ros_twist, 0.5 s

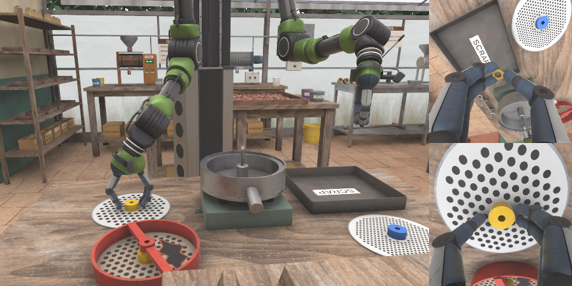R 224 -482 803, -1 0 -100, 24 97 0, 47, tips 0 -33 146, 12 32 147, -12 32 147. L 579 39 1032, -1 0 -100, 55 -84 0, 7, tips 0 12 145, 12 -13 146, -12 -12 146. Base. Camera 1016 -774 1189, -78 57 -26, 59 81 0

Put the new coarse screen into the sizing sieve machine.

right_twist: {linear: {x: 0.000, y: 0.000, z: -0.004}, angular: {x: 0.00, y: 0.00, z: 0.00}}
right_gripper: {position: 0.016}
right_thumb: {thumb_x: 0.000, thumb_y: 0.038, thumb_z: -0.013}
right_index: {index_x: 0.000, index_y: -0.030, index_z: -0.009}
right_middle: {middle_x: 0.000, middle_y: -0.030, middle_z: -0.009}
left_twist: {linear: {x: 0.000, y: 0.000, z: 0.000}, angular: {x: 0.00, y: 0.00, z: 0.00}}
left_gripper: {position: 0.000}
left_thumb: {thumb_x: 0.000, thumb_y: 0.000, thumb_z: 0.000}
left_index: {index_x: 0.000, index_y: 0.000, index_z: 0.000}
left_middle: {middle_x: 0.000, middle_y: 0.000, middle_z: 0.000}
cmd_vel: {linear: {x: 0.000, y: 0.000}, angular: {z: 0.000}}
